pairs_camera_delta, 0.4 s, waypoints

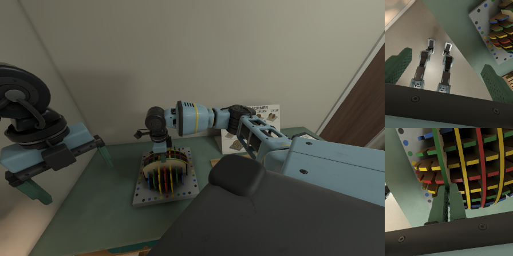R -129 138 575, 0 82 57, -16 -56 81, 5. L -260 117 299, 0 82 57, 66 -43 62, 110. Base. Head -49 34. Camera 623, 0 -83 -56

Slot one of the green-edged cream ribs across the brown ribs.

R: position x=+0 y=+18 z=+12 rotation rx=+0.1 ry=+0.0 rz=+0.1 grip=-5 | L: position x=+0 y=+0 z=+0 | base forward=+0 left=+0 turn_left=+0.0
